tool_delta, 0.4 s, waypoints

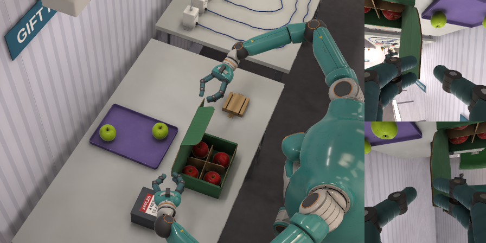R 150 1563 1291, -59 35 -73, 78 0 -63, 20, tips 0 -19 145, 12 18 147, -12 18 146. L 9 1557 910, 4 34 94, -100 0 4, 20, tips 0 19 146, 12 -18 147, -12 -18 146. Base. Camera 1763, 3 80 60, 100 -4 0

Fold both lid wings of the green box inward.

R489510521507500502501t500500500i500500500m500501501 L495495517496500499501t500500500i500500500m500500500 B500500500
